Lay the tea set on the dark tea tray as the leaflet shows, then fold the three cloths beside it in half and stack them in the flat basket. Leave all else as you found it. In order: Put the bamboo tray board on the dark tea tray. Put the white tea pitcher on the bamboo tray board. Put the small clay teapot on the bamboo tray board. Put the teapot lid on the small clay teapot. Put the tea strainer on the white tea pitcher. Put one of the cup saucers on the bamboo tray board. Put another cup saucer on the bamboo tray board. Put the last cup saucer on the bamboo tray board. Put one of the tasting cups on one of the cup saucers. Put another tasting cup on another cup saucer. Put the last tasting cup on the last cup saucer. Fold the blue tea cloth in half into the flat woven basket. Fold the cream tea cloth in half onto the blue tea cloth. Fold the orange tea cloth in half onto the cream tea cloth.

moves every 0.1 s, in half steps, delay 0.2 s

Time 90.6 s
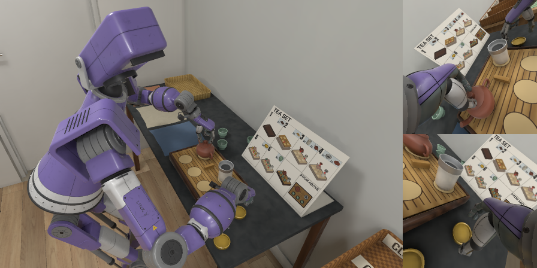C535 R543702416501600500561499579076t515501624i524592626m506593626r490540566e481654340 L509682495500600500401500514020t515477625i515428625m507455568r490459561e422649537

Lt500515500i500486500m500500503
Li500492500
hold
Lm500500501
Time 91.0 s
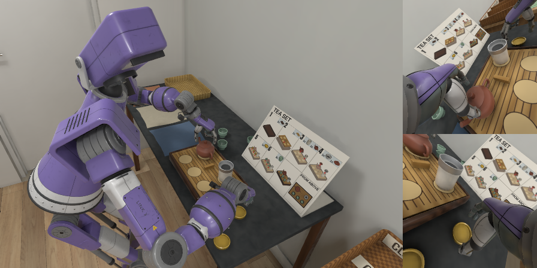C535 R543702416501600500561499579076t515501624i524592626m506593626r490540566e481654340 L509682495500600500401500514048t515496625i515409626m507456573r490460566e422649537

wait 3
L500498500
L500488500
L500476502498500500500
L502464510498498500500
L509454520500496500500
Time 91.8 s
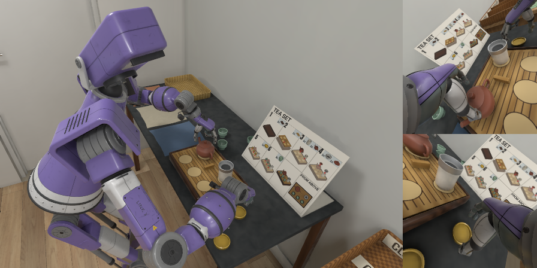C535 R543702416500600500561499579076t515501624i524592626m506593626r490540566e481654340 L509681495500600500401500514050t515498625i515409626m507456574r490460566e423648537

L518468541500494500500
L527492559500492500500
L532504568500490500500
L532506568500490500500
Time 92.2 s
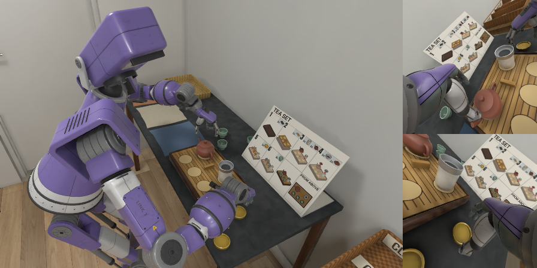C535 R543702416501600500561499579076t515501624i524592626m506593626r490540566e481654340 L511673499500600500401500512050t515498625i515409626m507456574r490460566e425645540

L532504568500490500500
L532504568500490500500
L531504566500490498500
L531506566500490500500
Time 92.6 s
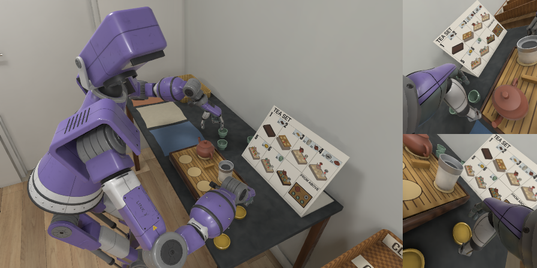C535 R543702416501600500561499579076t515501624i524592626m506593626r490540566e481654340 L518674514499600499400499504050t515498625i515409626m507456574r490460566e425643541

L531504566502490500500
L531506566502490500500
L532506568502490500500
L531510565502492500500
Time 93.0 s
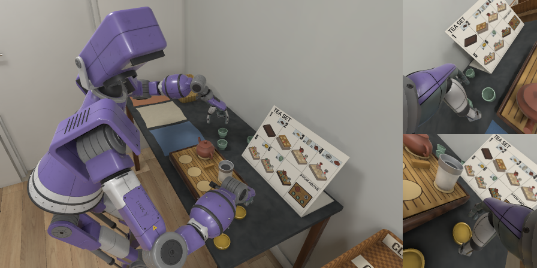C535 R543702416501600500561499579076t515501624i524592626m506593626r490540566e481654340 L525675529500600499400499497050t515498625i515409626m507456574r490460566e429642541

L527524559500492498500
L523538552500492498500
L517552535502494500500
L508562516
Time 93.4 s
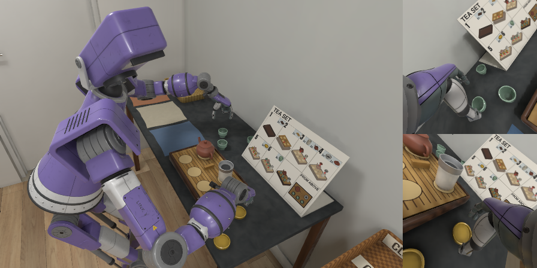C535 R543702416501600500561499579076t515501624i524592626m506593626r490540566e481654340 L532679544500600499401500490050t515497625i515409626m507456574r490460566e436642539

L501558506
L499546502
L500534500
L500522498
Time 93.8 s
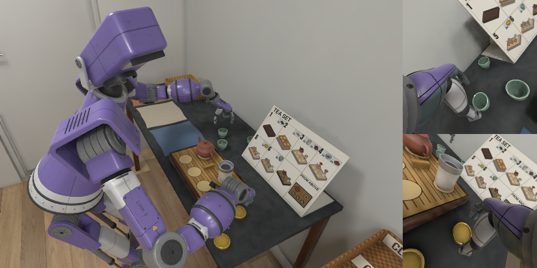C535 R543702416500600500561499579076t515501624i524592626m506593626r490540566e481654340 L534690548500600499401499488050t515497625i515409626m507456574r490460566e437645537

L500512500
hold
L500500500
hold
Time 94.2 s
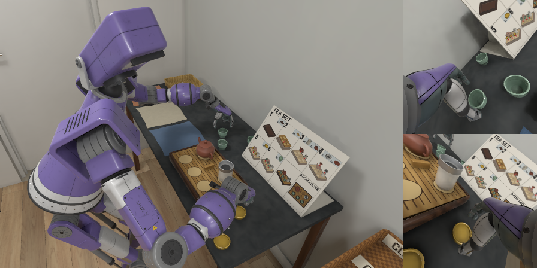C535 R543702416501600500561499579076t515501624i524592626m506593626r490540566e481654340 L534696548500600500401500488050t515497625i515409626m507456574r490460566e437647536

hold
Lt500502500i501498500m499501503
Lt500506500i503493500m499497520
Lt500511499i506488499m498475542
Lt500512499i506491500m500451546
Lt500509499i506492499m500442531
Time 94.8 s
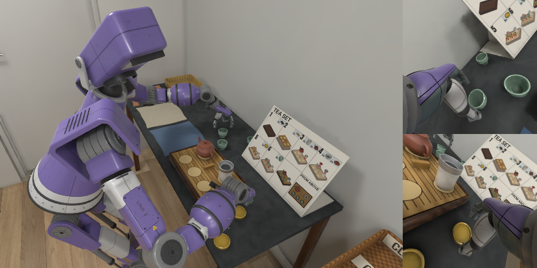C535 R543702416501600500561499579076t515501624i524592626m506593626r490540566e481654340 L534696548500600500401500488056t515501625i517404626m506456586r490460566e437647536

Lm502463510
Lm501480500
hold
hold
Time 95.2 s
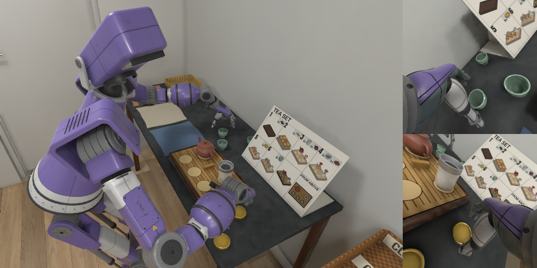C535 R543702416500600500561499579076t515501624i524592626m506593626r490540566e481654340 L534696548500600500401500488096t515512623i523395625m505401626r490460566e437647536

hold
hold
R500502500
R500506500
R500510500
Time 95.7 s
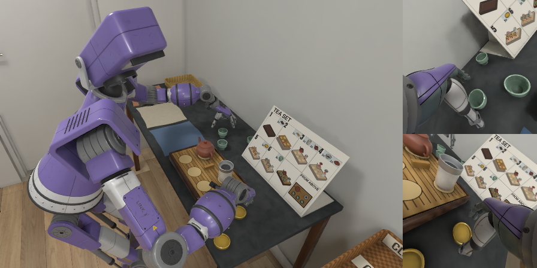C535 R543702416501600500561499579076t515501624i524592626m506593626r490540566e481654340 L534696548500600500401500488096t515512623i524395625m506394625r490460566e437647536

R500510500
R500510500
R500510500
R500510500
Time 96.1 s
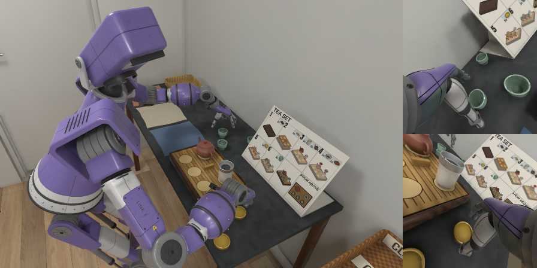C535 R543704416500600500561499579076t515501624i524592626m506593626r490540566e481655340 L534696548500600500401500488096t515512623i524395625m506394625r490460566e437647536

R500510500
R500510500
R500512500
R500512500
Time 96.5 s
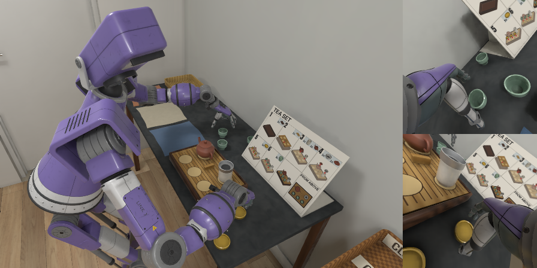C535 R543706416500600500561499579076t515501624i524592626m506593626r490540566e480655341 L534696548500600500401500488096t515512623i524395625m506394625r490460566e437647536

R500510500
R500510502
R500510500
R500510500
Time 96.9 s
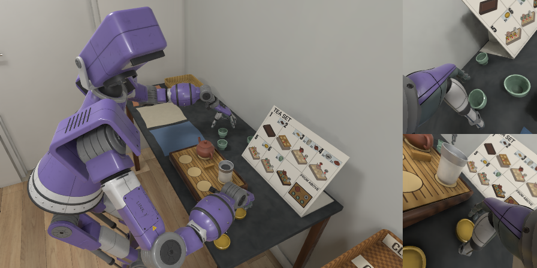C535 R543708417500600500561499579076t515501624i524592626m506593626r490540566e480656341 L534696548500600500401500488096t515512623i524395625m506394625r490460566e437647536

R502508500
R500506500
R500500500
hold
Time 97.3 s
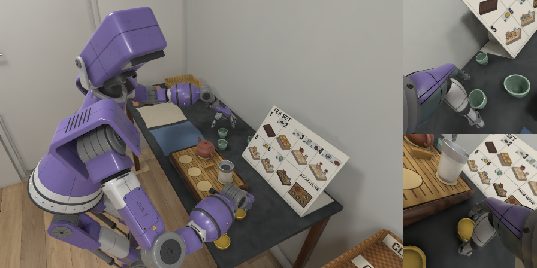C535 R543710417501600501561499579076t515501624i524592626m506592625r490540566e480657342 L534696548500600500401500488096t515512623i524395625m506394625r490460566e437647536

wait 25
Rt500501500
Rt500505500i500496500m500495500
hold
R500498498t500505500i500496500
Rt500505500i500496500m500495500
R500500500t500505500i500496500m500495500
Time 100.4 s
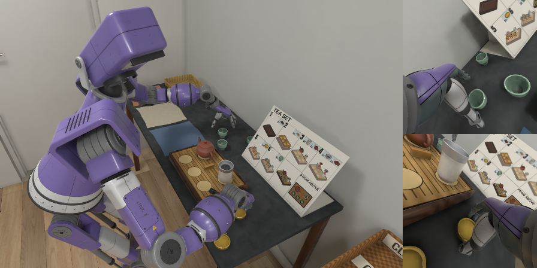C535 R543710417501600500561499579070t515505624i524589626m506589626r490540566e480657342 L534696548500600500401500488096t515512623i524395625m506394625r490460566e437647536

Rt500505500i500496500m500495500
Rt500504500i500496500m500495500
Rt500504500i500495500m500495500
Rt500499500i500495500m500495500
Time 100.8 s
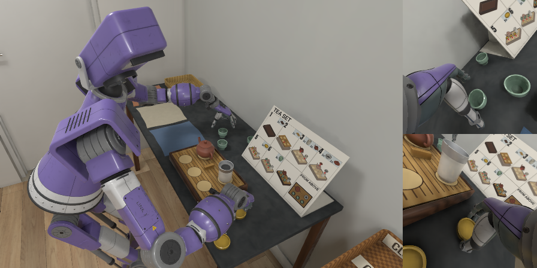C535 R543710416500600500561499579059t515510624i524585626m506584626r490540566e480657341 L534696548500600500401500488096t515512623i524395625m506394625r490460566e437647536

Ri500495500m500500499
Rt500504500i499500500m500499499
Rt500511499i499499499m500498499r500501498
Rt501515499i499497499m500494499r500500497
Rt501512499
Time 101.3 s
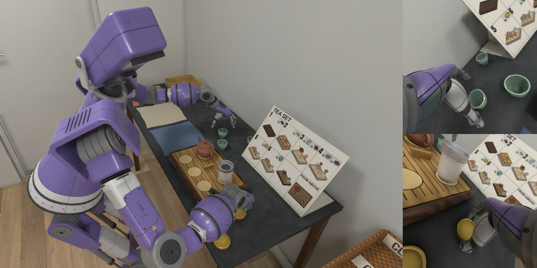C535 R543710416500600500561499579057t515509624i524580626m506581625r490540566e480657341 L534696548500600500401500488096t515512623i524395625m506394625r490460566e437647536

Rt501512499i500494500m500492499r500500497
Rr500500497
Rt500512499
Rr500500497
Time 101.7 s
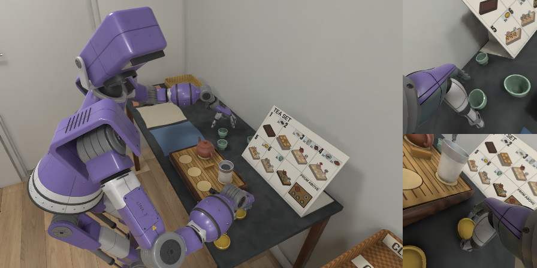C535 R543710416501600500561499579054t515512624i524581625m506581625r490540562e480657341 L534696548500600500401500488096t515512623i524395625m506394625r490460566e437647536

hold
hold
Rr500501498
hold
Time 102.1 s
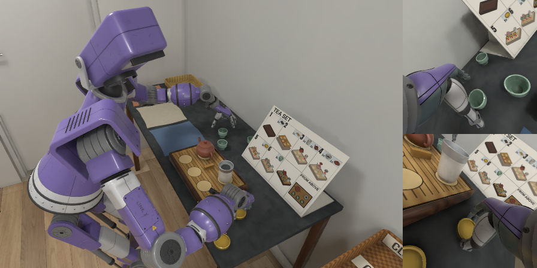C535 R543710416501600500561499579054t515512624i524581625m506581625r490540559e480657341 L534696548500600500401500488096t515512623i524395625m506394625r490460566e437647536

hold
Rr500501499
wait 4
R500492500
R498482500
R498470500499498502500
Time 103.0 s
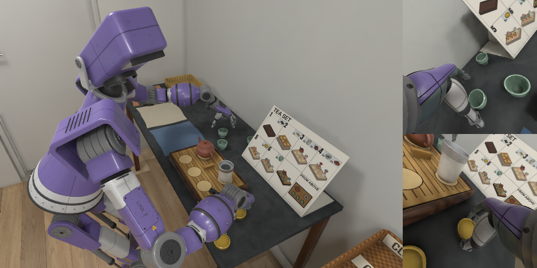C535 R543710416500600500561499579054t515512624i524581625m506581625r490542556e480657341 L534696548500600500401500488096t515512623i524395625m506394625r490460566e437647536

R498460500499496502500
R494448501500494500500
R486442501500490500500
R467454508500484500500
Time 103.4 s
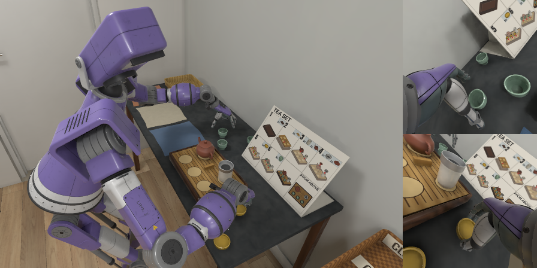C535 R543702417500600500560500580054t515512624i524581625m506581625r490542556e481655340 L534696548500600500401500488096t515512623i524395625m506394625r490460566e437647536

R451468516500480500500
R437486522499478502500
R435496522500476502500
R435500522500476502500
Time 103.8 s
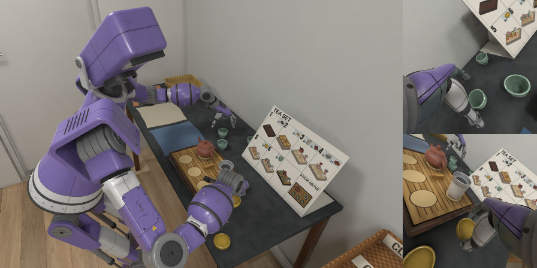C535 R534694419500600500549500587054t515512624i524581625m506581625r490542556e482651337 L534696548500600500401500488096t515512623i524395625m506394625r490460566e437647536

R435500527500476500500
R440500533500478500500
R444500541500480502500
R450500548500482502500
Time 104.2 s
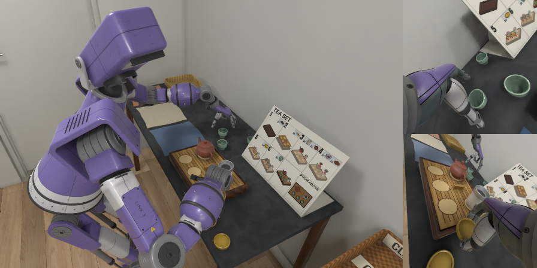C535 R520693425500600499533500594054t515512624i524581625m506581625r490542556e480652336 L534696548500600500401500488096t515512623i524395625m506394625r490460566e437647536

R455500552500484500500
R461500559500486500500
R464500563500486500500
R468500562500488500500
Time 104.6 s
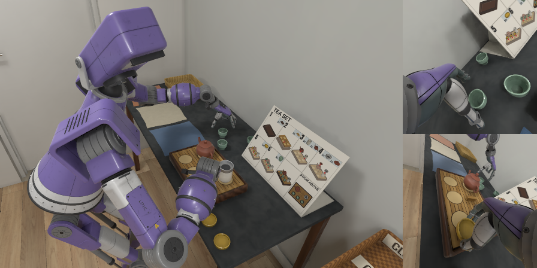C535 R510694435500600499521501598054t515512624i524581625m506581625r490542556e481656342 L534696548500600500401500488096t515512623i524395625m506394625r490460566e437647536

R470498561500488500500
R468500564500488502500
R468500564500488500500
R468500564500488500500
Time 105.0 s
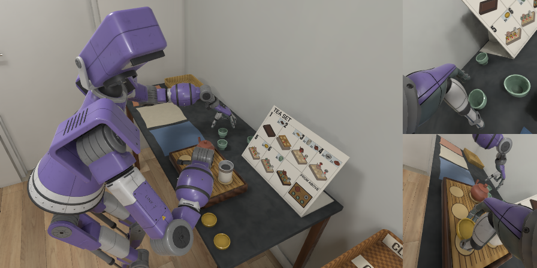C535 R503694449500600499511501599054t515512624i524581625m506581625r490542556e484660354 L534696548500600500401500488096t515512623i524395625m506394625r490460566e437647536

R468498562502488500500
R470498561502488500500
R470500561500488500500
R468500564500488500500
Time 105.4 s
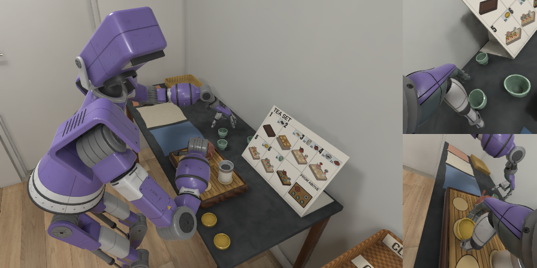C535 R496693463500600499502501600054t515512624i524581625m506581625r490542556e486663367 L534696548500600500401500488096t515512623i524395625m506394625r490460566e437647536

R468500562500490500500
R469500559502490500500
R473500556502490500500
R480506542500492500500
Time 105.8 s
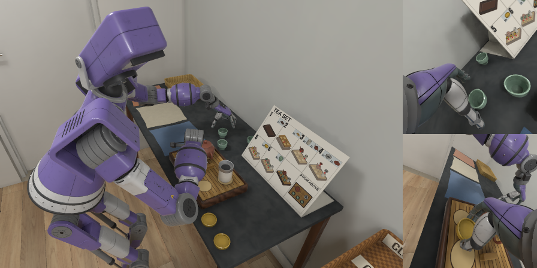C535 R490694476500600499494501600054t515512624i524581625m506581625r490542556e487664380 L534696548500600500401500488096t515512623i524395625m506394625r490460566e437647536

R484516529500494500500
R493518514
R497516503
R500510500
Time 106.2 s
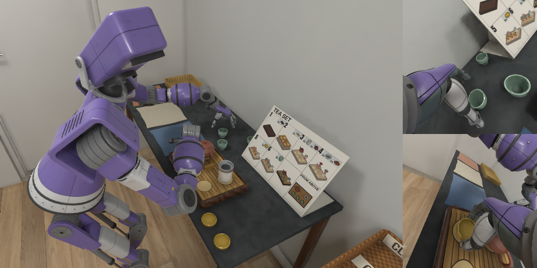C535 R486696485500600499488501599054t515512624i524581625m506581625r490542556e486664390 L534696548500600500401500488096t515512623i524395625m506394625r490460566e437647536

hold
hold
hold
hold
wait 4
